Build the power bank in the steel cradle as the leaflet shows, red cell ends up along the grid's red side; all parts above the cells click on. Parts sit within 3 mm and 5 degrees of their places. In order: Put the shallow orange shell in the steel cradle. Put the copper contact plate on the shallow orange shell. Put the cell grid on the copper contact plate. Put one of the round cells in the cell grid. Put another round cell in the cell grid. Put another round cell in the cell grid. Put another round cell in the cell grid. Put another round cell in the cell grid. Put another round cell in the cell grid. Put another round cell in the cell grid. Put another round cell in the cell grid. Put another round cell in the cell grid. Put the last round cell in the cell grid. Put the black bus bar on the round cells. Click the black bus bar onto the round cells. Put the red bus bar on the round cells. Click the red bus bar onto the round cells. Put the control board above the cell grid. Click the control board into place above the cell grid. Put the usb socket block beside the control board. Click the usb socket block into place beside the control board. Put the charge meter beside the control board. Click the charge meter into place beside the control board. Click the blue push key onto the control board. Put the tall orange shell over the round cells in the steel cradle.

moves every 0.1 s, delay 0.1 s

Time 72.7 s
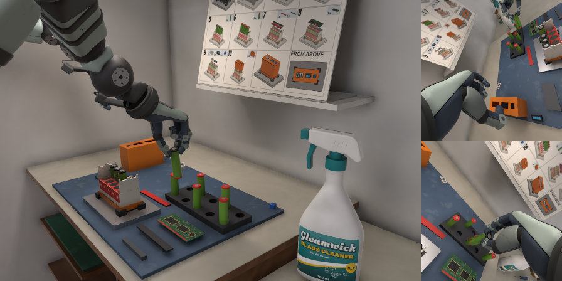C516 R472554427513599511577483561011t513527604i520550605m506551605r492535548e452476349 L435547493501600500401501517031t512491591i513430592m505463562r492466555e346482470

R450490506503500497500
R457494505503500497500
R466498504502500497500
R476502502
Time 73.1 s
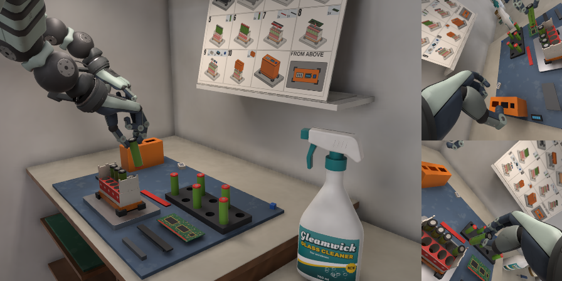C516 R454551430517597515576477561011t513527604i520550605m506551605r492536547e442471355 L435547493501600500401501517031t512491591i513430592m505463562r492466555e346482470

R485505501501500499500
hold
R498501498
hold
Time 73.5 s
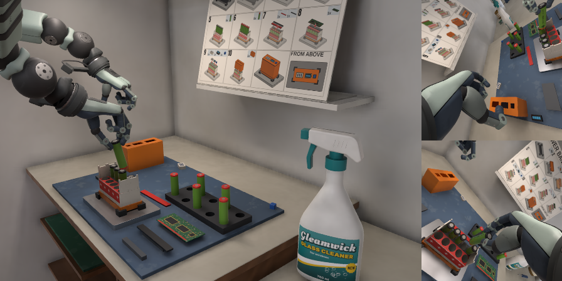C516 R447552432519597516575475561011t513527604i520550605m506551605r492536547e435471361 L435547493501600500401501517031t512491591i513430592m505463562r492466555e347482470

hold
R500508500500501499500
R500516500499501497500
R502518501e500511516
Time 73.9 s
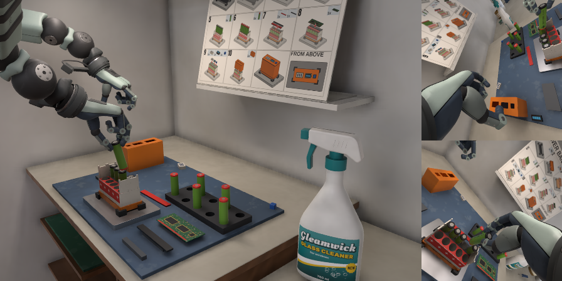C516 R447555432520597516576474560011t513527604i520550605m506551605r492536547e434472364 L435547493501600501401501517031t512491591i513430592m505463562r492466555e346482470

R503516502e504511513
R503511500e503509509
R501507499
R498504496
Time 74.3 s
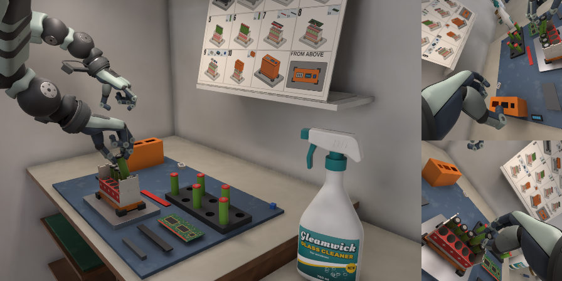C516 R448561433522596515575474560011t513527604i520550605m506551605r492536547e435475368 L435547493501600500401501517031t512491591i513430592m505463562r492466555e346482470

R497501496499500500500
R499500499496500504500
R503500502493500508500
R507500504492500510500
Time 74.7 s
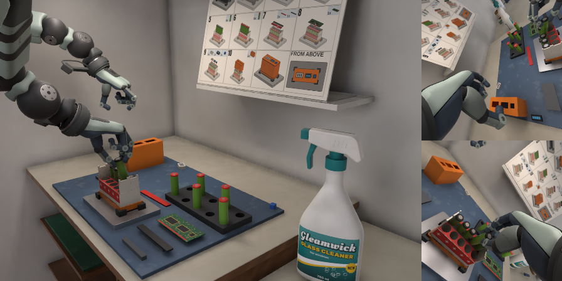C516 R447562433519597512576477561011t513527604i520550605m506551605r492536547e436476368 L435547493501600500401501517031t512491591i513430592m505463562r492466555e346482470

R508501504493500510500
R505503503495500507500
R502505501497500503500
hold
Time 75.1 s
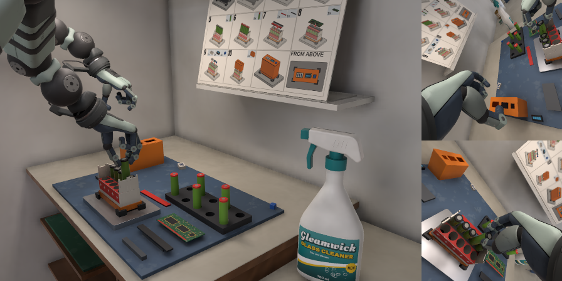C516 R450564434505600502578495562011t513527604i520550605m506551605r492536547e443478366 L435547493501600500401501517031t512491591i513430592m505463562r492466555e346482470

R500500499
hold
hold
hold
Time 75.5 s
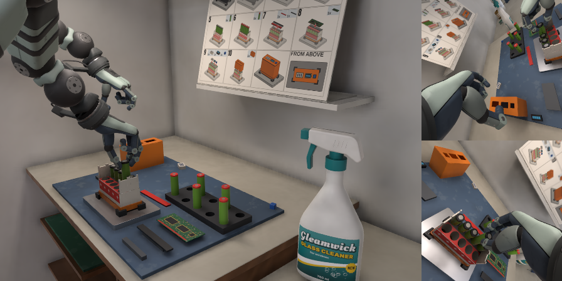C516 R450564435505600501578495562011t513527604i520550605m506551605r492536547e443478366 L435547493501600500401501517031t512491591i513430592m505463562r492466555e346482470

hold
R500508499
R500516499t501511497i499495499m499495498
R500515499t500504499i500498499m500498499
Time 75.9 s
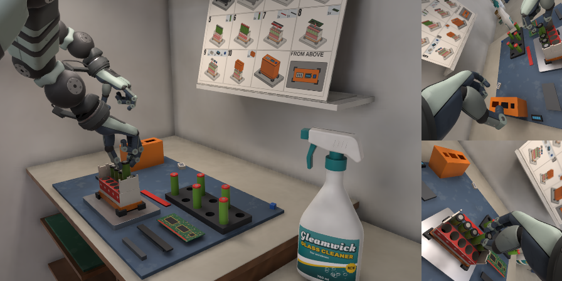C516 R450566435505600501578495562011t513527604i520550605m506551605r492536547e443479366 L435547493501600500401501517031t512491591i513430592m505463562r492466555e346482470

R500510499t500499500i500501500m500501500
R499504498
Rt500499500m500501500
R500496498i500501500m500501500
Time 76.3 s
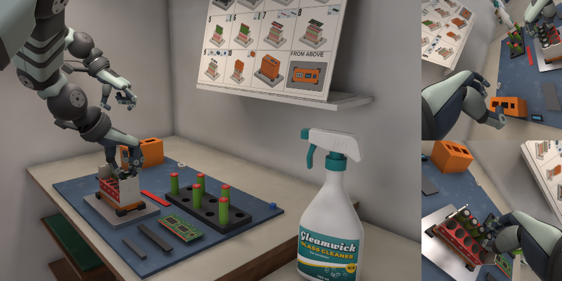C516 R450571435505600501578495562014t512525605i520551605m506553605r492536547e443481369 L435547493501600500401501517031t512491591i513430592m505463562r492466555e346482470

R501492499t500498500i500502500m500502500
R503484500500498501500
R508479503500495501500t500499500i500501500m500501500
R522486510500491501500t500497500i500505500m500503500r500499503
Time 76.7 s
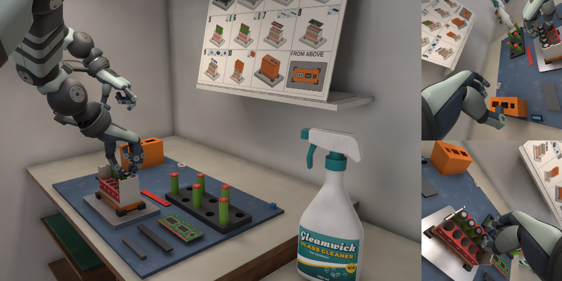C516 R451567435505600501577496563017t512524605i520553605m506554605r492536547e444480367 L435547493501600500401501517031t512491591i513430592m505463562r492466555e346482470

R536498516500488502500r500499504
R542508519500487503500r500500505
R541512520500487503500r500499505e527525499
R532511516500489502500r500499504
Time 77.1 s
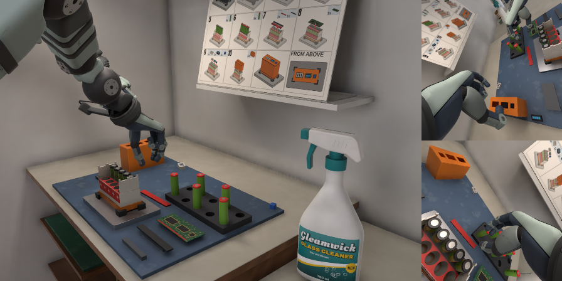C516 R467566442501600501564498576024t512521605i520557605m506557605r492535551e455486362 L435547493501600500401501517031t512491591i513430592m505463562r492466555e347482470

R522507510500492501500r500499503
R511503504
R503500499500499499500
hold
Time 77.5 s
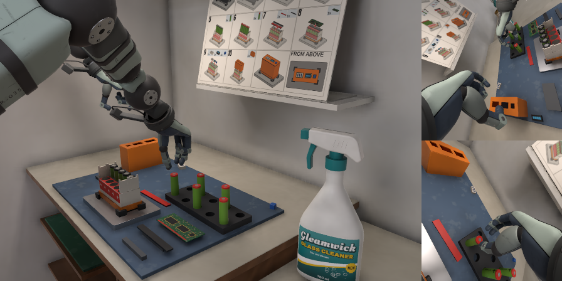C516 R476569446499600501557500582024t512521605i520558605m506557605r492534555e458490362 L435547493501600500401501517031t512491591i513430592m505463562r492466555e346482470

hold
R500504499
R499509499
R499511499
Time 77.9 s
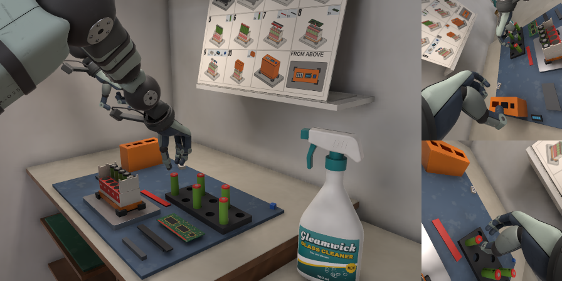C516 R476570446500600500557500582024t512521605i520558605m506557605r492534555e458490362 L435547493501600500401501517031t512491591i513430592m505463562r492466555e346482470

R499512498501499500500t501502500i500498500m499498500
R500511498t501505500i500494500m499495500
R500508498500500500500
R500505499t500505500i500494500m500495500
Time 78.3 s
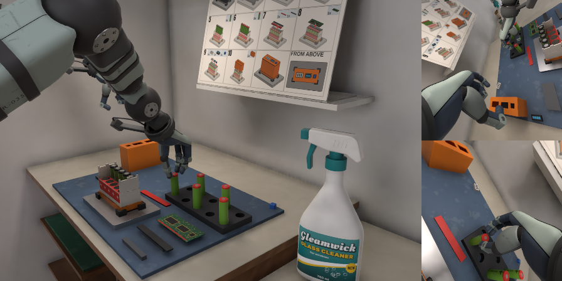C516 R475576446500600501556499583018t513524605i520555606m505555605r492534555e460493363 L435547493501600500401501517031t512491591i513430592m505463562r492466555e346482470

R500502499t500505500i500494500m500495500
Rt500499500i500494500m500495500
Rt500503499i499498499m500499499
Rt501510497i499497498m500498498r500500499
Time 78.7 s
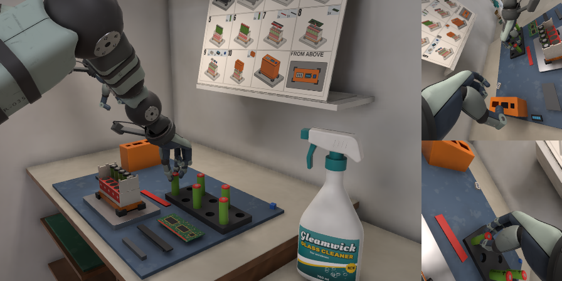C516 R475577446500600501556499583013t513524605i521549606m505550606r492534555e460493364 L435547493501600500401501517031t512491591i513430592m505463562r492466555e346482470

Rt502517495i498496498m500497498r500500497
Rt502516495i499494498m500495498
R499495499m500494497
R499489499t501513496i499492497m500493497r500500498
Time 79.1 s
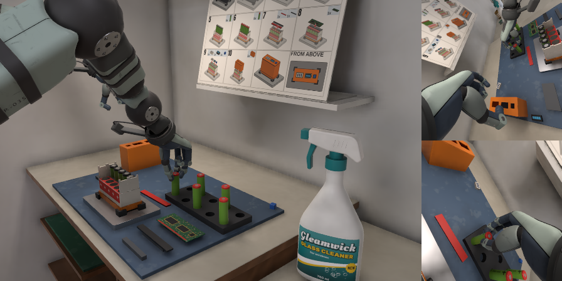C516 R475577446500600501556499583011t513527604i520551606m505551605r492534553e460494364 L435547493501600500401501517031t512491591i513430592m505463562r492466555e346482470

R498481498501500499500i498492497r500500498
R494474497502500498500r500500498
R484468495503500497500
R474467493504500497500r500500498
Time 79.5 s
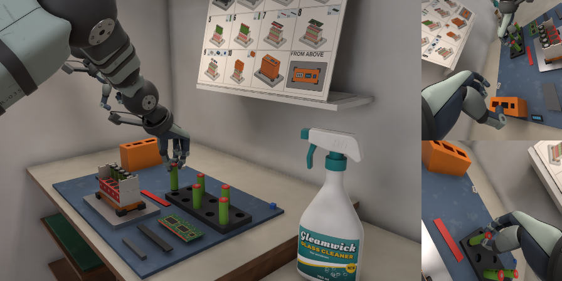C516 R474568446502600503556497583011t513527604i520550605m505551605r492534550e456487361 L435547493501600500401501517031t512491591i513430592m505463562r492466555e346482470

R466470492504500496500e486481493
R462475492503500496500
R459479492504500496500r500501498
R458482491504500496500
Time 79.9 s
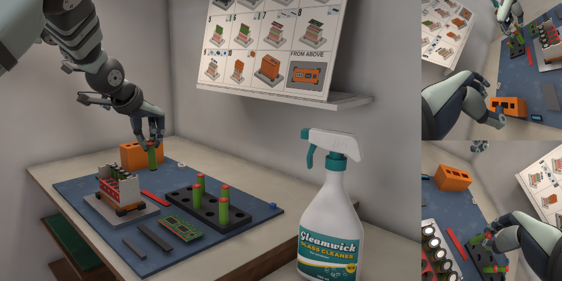C516 R458555444508599509555488582011t513527604i520550605m505551605r492534549e449477358 L435547493501600500401501517031t512491591i513430592m505463562r492466555e346482470

R457484491504500496500
R457486491504500496500
R463493492503500497500r500501499
R471501493502500497500
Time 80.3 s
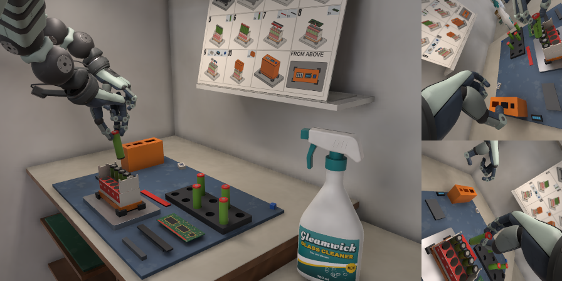C516 R439549442515598515554480581011t513527604i520550605m505551605r492535547e436471359 L435547493501600500401501517031t512491591i513430592m505463562r492466555e346482470

R482507495502500498500
R492509497
R497506498
R499502498
